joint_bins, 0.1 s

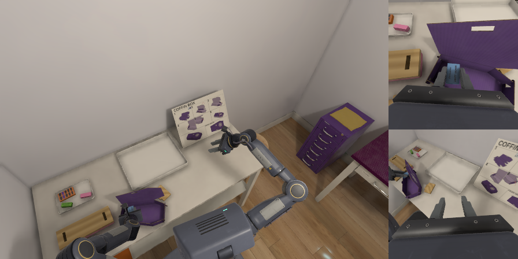R joints 91 44 111 93 142 -67 -32, 471 -341 325, 54 48 -69, 67 -74 0, 40. L joints 21 30 26 136 33 -34 122, 461 167 88, 70 -12 -71, -18 -98 -1, 31. Torso joints 450. Base. Camera -94 131 1319, 55 -34 -76, -50 -87 3

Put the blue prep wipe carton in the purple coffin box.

128 128 128 128 128 128 128 93 121 134 134 133 126 123 129 61 128 128 128 128
